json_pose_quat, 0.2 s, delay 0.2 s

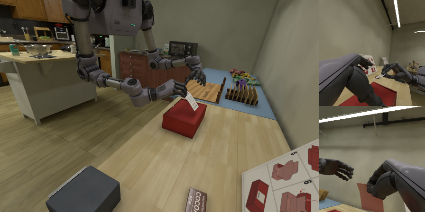R 448 -16 1007, 69 65 -32, 45 -4 89, 0, tips 15 40 123, 21 51 125, 5 52 124, -11 48 120, -28 49 110. L 439 117 1022, -19 -84 -51, -72 47 -51, 96, tips 15 12 123, 26 -105 125, 5 -106 126, -16 -106 122, -39 -101 104. Base. Camera 642 -664 1241, -40 81 -44, 88 47 7
{"right": {"position": [0.448, -0.016, 1.007], "rotation": [0.136, 0.445, 0.680, 0.566], "gripper": 0.000, "thumb": [0.015, 0.040, 0.123], "index": [0.021, 0.051, 0.125], "middle": [0.005, 0.052, 0.124], "ring": [-0.011, 0.048, 0.120], "little": [-0.028, 0.049, 0.110]}, "left": {"position": [0.439, 0.117, 1.022], "rotation": [0.272, 0.307, -0.813, 0.413], "gripper": 0.096, "thumb": [0.015, 0.012, 0.123], "index": [0.026, -0.105, 0.125], "middle": [0.005, -0.106, 0.126], "ring": [-0.016, -0.106, 0.122], "little": [-0.039, -0.101, 0.104]}, "base": [0.000, 0.000, 0.000]}

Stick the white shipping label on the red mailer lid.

{"right": {"position": [0.448, -0.019, 1.007], "rotation": [0.136, 0.445, 0.681, 0.565], "gripper": 0.001, "thumb": [0.018, 0.050, 0.120], "index": [0.020, 0.042, 0.122], "middle": [0.005, 0.047, 0.122]}, "left": {"position": [0.438, 0.115, 1.022], "rotation": [0.272, 0.307, -0.813, 0.414], "thumb": [0.015, 0.013, 0.123], "index": [0.026, -0.104, 0.125], "little": [-0.039, -0.103, 0.103]}, "base": [0.002, 0.008, 0.000]}
